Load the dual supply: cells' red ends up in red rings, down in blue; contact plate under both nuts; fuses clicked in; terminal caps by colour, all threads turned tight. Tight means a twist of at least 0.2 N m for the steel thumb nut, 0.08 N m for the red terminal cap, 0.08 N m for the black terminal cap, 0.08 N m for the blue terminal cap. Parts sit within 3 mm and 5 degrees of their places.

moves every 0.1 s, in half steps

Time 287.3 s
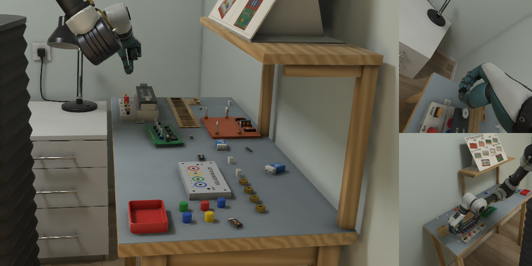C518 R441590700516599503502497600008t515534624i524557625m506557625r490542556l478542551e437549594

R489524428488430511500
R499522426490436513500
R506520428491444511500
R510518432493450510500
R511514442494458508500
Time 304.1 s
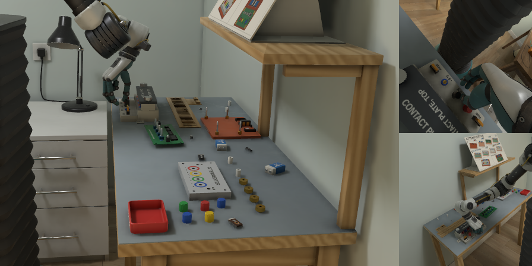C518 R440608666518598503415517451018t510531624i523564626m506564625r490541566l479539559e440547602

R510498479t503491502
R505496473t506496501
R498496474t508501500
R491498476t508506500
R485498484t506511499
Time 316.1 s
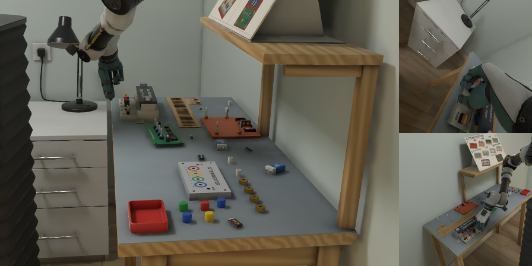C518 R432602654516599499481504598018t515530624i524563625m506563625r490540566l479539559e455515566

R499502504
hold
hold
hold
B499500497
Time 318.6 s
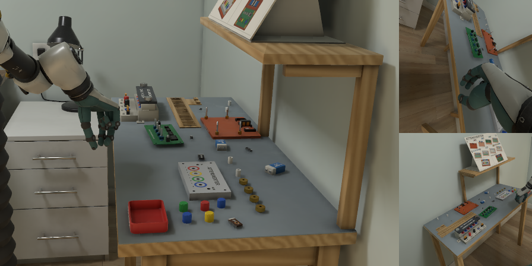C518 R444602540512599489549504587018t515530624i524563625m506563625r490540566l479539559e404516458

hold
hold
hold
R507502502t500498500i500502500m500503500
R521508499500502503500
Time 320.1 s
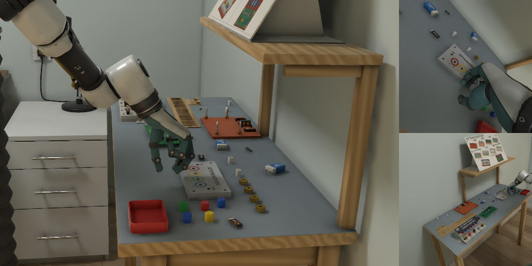C518 R487607518493599492596509526023t515528624i524565625m506566625r490540566l479539559e422509466

R586490431502554493500
R586490431503554492500
R583492428503556492500
R576496432504556490500
R558506447503548492500
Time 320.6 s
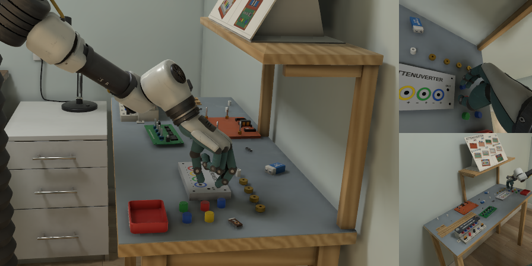C518 R511606497498600499596502472023t515528624i524565625m506566625r490540566l479539559e422520471

R537516464502538493500
R519516482500524497500
R506512494500514497500
R500504503
hold
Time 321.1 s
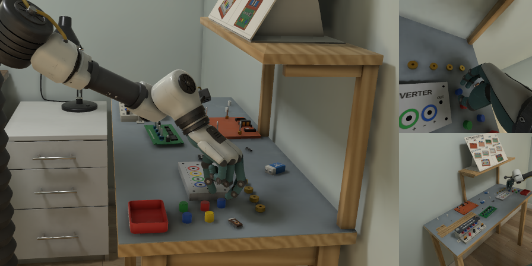C518 R515609494500600501590500457023t515528624i524565625m506566625r490540566l479539559e420531479

hold
hold
hold
R499496501
R497494500
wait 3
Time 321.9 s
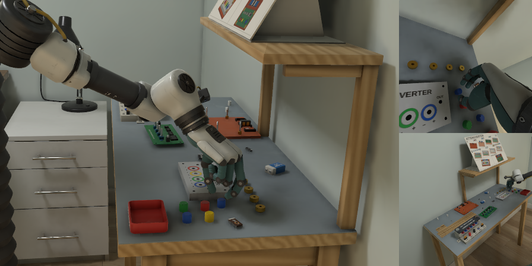C518 R515609494500600500590500457023t515528624i524565625m506566625r490540566l479539559e420531478

R499500501
R500506503
R500514503
R500516503
R499518501
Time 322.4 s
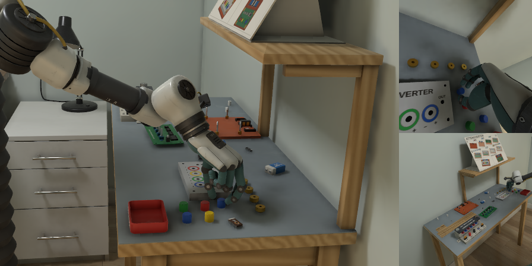C518 R516613494500600500590500457023t515528624i524565625m506566625r490540566l479539559e420534481

R497514503
R497506503
hold
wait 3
Rt500505500i500496500m500496500
hold
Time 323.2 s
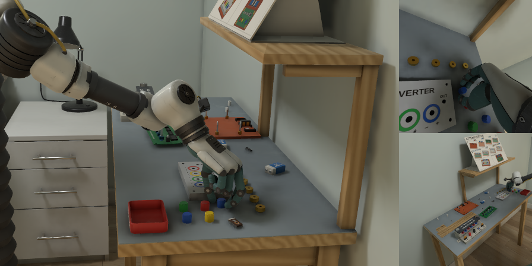C518 R515614494500600500590500457021t515529624i524565625m506565625r490540566l479539559e419536483

Ri500495500m500496500
Rt500504500i500495500m500496500
Ri500495500m500496500
Rt500504500i500495500m500496500
Rt500499500i499500500m500496500
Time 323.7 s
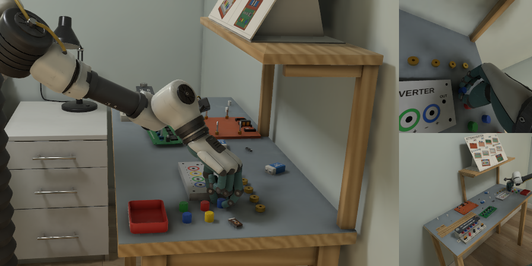C518 R515614494500600500590500457010t515533625i524558626m506559625r490540566l479539559e419536483

Rt501503499i499498499m501500500
Rt501508498i499496499m500499499r500500498l500501499
Rt501512496i499495498m500498498r500500497l501500497
R499494501t501510497m500496498l501500497
R499486501t501510497i499494498m500495498r500500497l501500497
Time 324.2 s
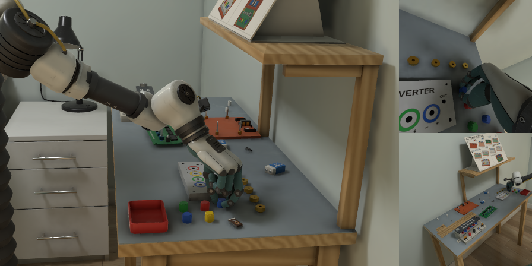C518 R515614494500600500590500457008t515535624i524558625m506559625r490540563l479539557e419536483

R497476506500492500500i499493498r500500497
R494466514500480500500l500500498
R487458535500462500500r500500497l500500498
R475454563500444500500
R466456586500436500500t501510497r500501497l500501498
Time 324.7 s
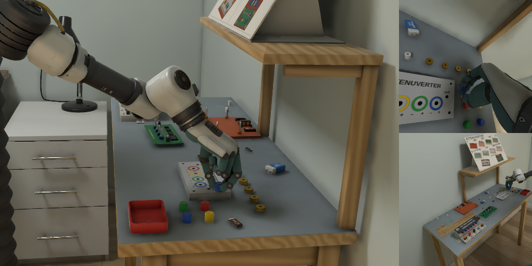C518 R513606501500600500598500481008t515535624i524557625m506559625r490540559l479539554e421525474

R460460597500432500500t501511497
R460464600500434500500
R460464602501434501500r499501499l500501499
R461466604501434501500
R461468601500434500500
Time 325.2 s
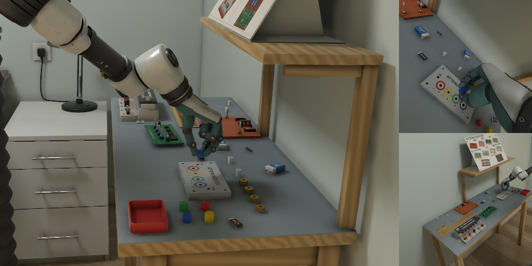C518 R503598526500600500592500540008t515535624i524558625m506559625r490541557l478541552e426512470

R464472595500436500500r500501499l500501499
R466478588500438500500
R469486577501442501500
R476494559500448500500
R484500541500458500500
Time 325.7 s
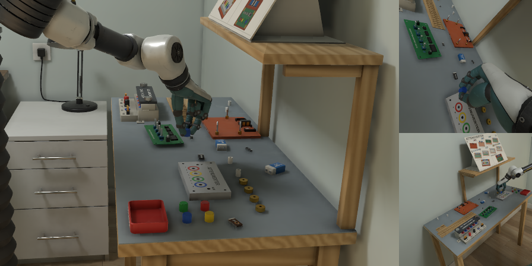C518 R495594547500600500559500581008t515535624i524558626m506559625r490542556l478542551e427518475

R491504522500472500500
R496504510500486500500
hold
hold
hold
hold
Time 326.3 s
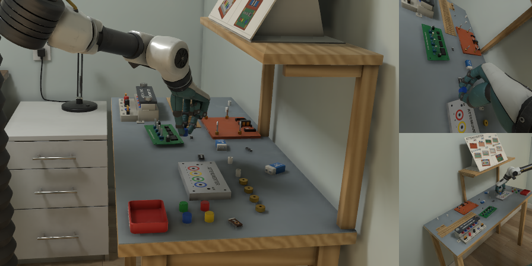C518 R494595550500600500548500588008t515535624i524558626m506559625r490542556l478542551e426522477

hold
B500500507
B500500519
B500499534
B501499548
B501499559
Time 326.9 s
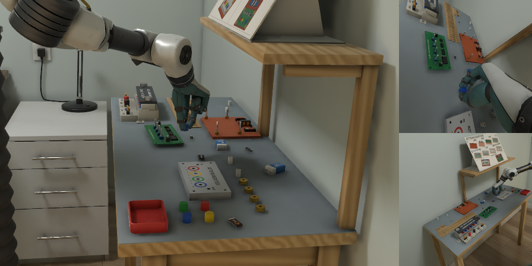C518 R494595563500600500540500592008t515535624i524558626m506559625r490542556l478542551e433522485

B501499568
B500499573
B500499576
B500499574
B501499571
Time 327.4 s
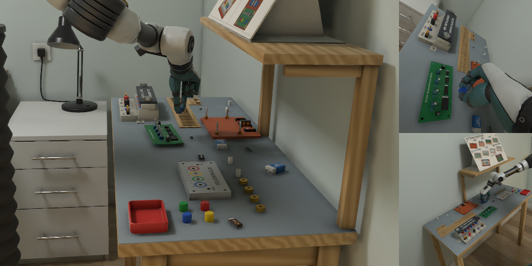C518 R488595604500600500515500599008t515535624i524558626m506559625r490542556l478542551e449522513

B501499561
B500499551
B500499539
B500499524
B500500510
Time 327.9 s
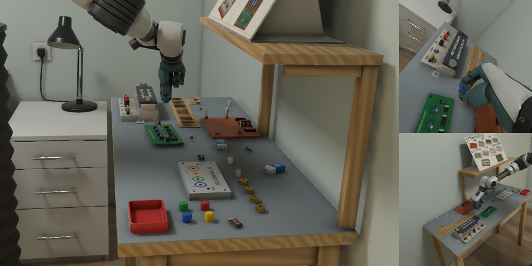C518 R479595628500600500498500600008t515535624i524558626m506559625r490542556l478542551e456522532

hold
hold
hold
hold
R496496501
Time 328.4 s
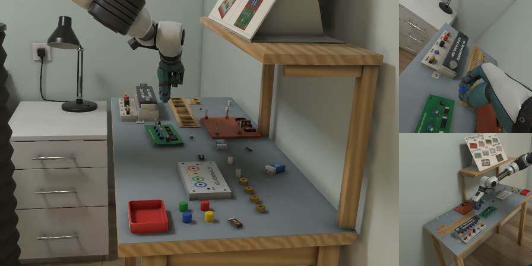C518 R478595629500600500498500600008t515535624i524558626m506559625r490542556l478542551e456522532

R489494508500498500500
R474490516500494500500
R457486530500480500500
R443482541500464500500
R430480554500450500500
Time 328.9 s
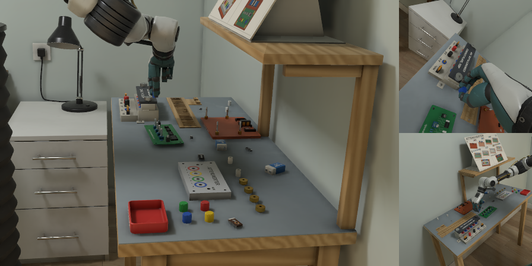C518 R468593636500600500479500598008t515535624i524558626m506559625r490542556l478542551e453529536

R424482559500440500500
R422486564500432500500
R425494564500428500500
R435512557499428499500
R447530548499432499500
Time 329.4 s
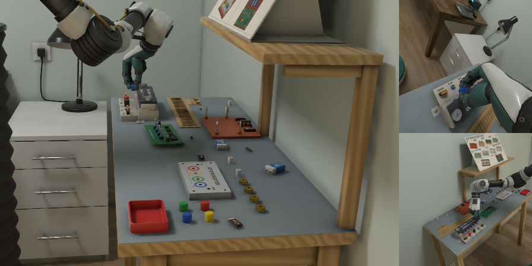C518 R450593651500600500427500568008t515535624i524558626m506559625r490542556l478542551e439545562

R463546533500448500500
R480552517500464500500
R493538501
R497518497500494500500
R499504496
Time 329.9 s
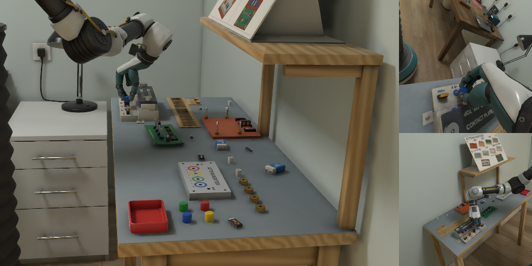C518 R447603655500600500414500550008t515535624i524558626m506559625r490542556l478542551e430548577

hold
hold
R499502499499500501500
R497506497499500504500
R497510497
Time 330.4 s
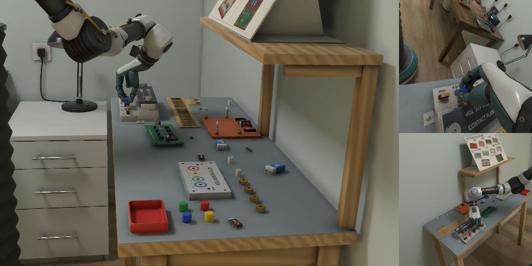C518 R447604655498600499414498550008t515535624i524558626m506559625r490542556l478542551e430547578

R497512497
R499514499
R499512499
R497506500
hold
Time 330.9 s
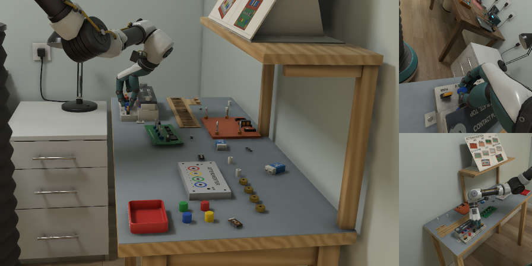C518 R447607655498600499414498550008t515535624i524557625m506558625r490542556l478542551e429548579

hold
R496498499502530490500
R493496498505560482500
R492494497509576478500
R492496500513582479500
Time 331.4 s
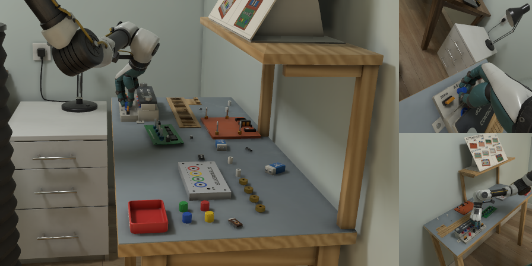C518 R446607654510600501441505581008t514535624i524557625m506559625r490542556l478542551e427554566

R492496500516588479500
R493496501517592486500
R496496501519594493500
R497496500518596499500
R497494500520596500500i499496499m499494498r500501500
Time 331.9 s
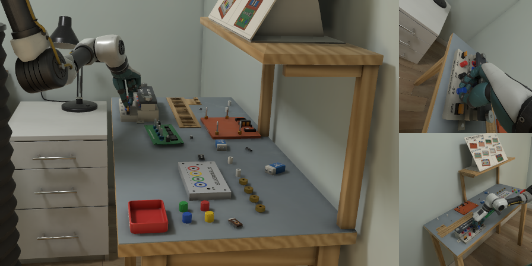C518 R446607654518598503520493598008t514535624i524557625m506559625r490542556l478542551e408563554

R497494503514570500500
hold
R499496501501508499500
hold
hold
